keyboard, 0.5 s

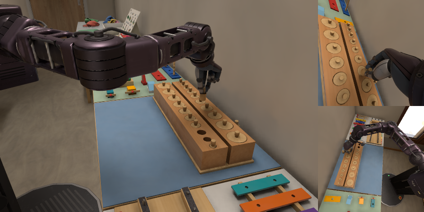R 136 281 671, 1 100 0, 58 0 81, 6, tips 12 29 104, 19 46 105, 6 48 105, -8 35 49, -18 34 45. Base. Camera 423, 0 45 89, 100 1 0

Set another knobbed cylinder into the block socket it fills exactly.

> a9 f10 s119 e10 x6
